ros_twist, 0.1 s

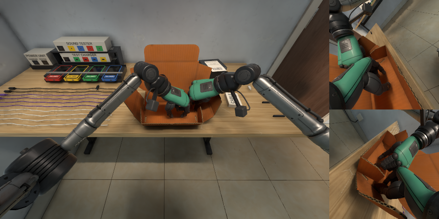R 593 -124 836, 46 -1 -89, 2 100 0, 0, tips 15 42 124, 16 54 125, 7 45 63, -10 43 56, -22 42 51. L 536 -47 821, 13 2 -99, -4 100 2, 15, tips 15 -26 124, 15 -69 126, 6 -44 74, -10 -41 66, -21 -39 60. Base. Head 0 31. Camera 195 0 1195, 71 0 -71, 0 -100 0

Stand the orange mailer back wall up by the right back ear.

right_twist: {linear: {x: 0.000, y: 0.000, z: 0.000}, angular: {x: 0.00, y: 0.00, z: 0.00}}
right_gripper: {position: 0.000}
right_thumb: {thumb_x: 0.000, thumb_y: 0.000, thumb_z: 0.000}
right_index: {index_x: 0.000, index_y: 0.000, index_z: 0.000}
right_middle: {middle_x: 0.000, middle_y: 0.000, middle_z: 0.000}
right_ring: {ring_x: 0.000, ring_y: 0.000, ring_z: 0.000}
right_little: {little_x: 0.000, little_y: 0.000, little_z: 0.000}
left_twist: {linear: {x: -0.013, y: 0.153, z: 0.162}, angular: {x: -0.23, y: 0.33, z: 0.04}}
left_gripper: {position: 0.000}
left_thumb: {thumb_x: 0.011, thumb_y: -0.074, thumb_z: -0.031}
left_index: {index_x: 0.007, index_y: 0.078, index_z: -0.027}
left_middle: {middle_x: 0.000, middle_y: 0.000, middle_z: 0.000}
left_ring: {ring_x: 0.000, ring_y: 0.000, ring_z: 0.000}
left_little: {little_x: 0.000, little_y: 0.000, little_z: 0.000}
cmd_vel: {linear: {x: 0.000, y: 0.000}, angular: {z: 0.00}}
head: {pan: 0.00, tilt: 0.00}
